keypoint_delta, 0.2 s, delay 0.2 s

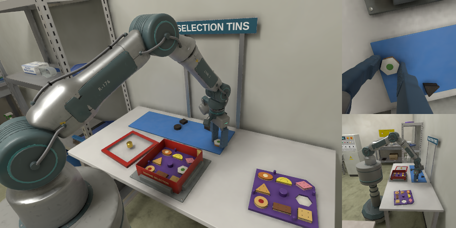R 142 587 794, -3 100 7, -46 -7 88, 44. Base. Camera 611, -5 48 88, 99 11 0

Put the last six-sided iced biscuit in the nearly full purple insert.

R501501499494498509504500491 B500500500
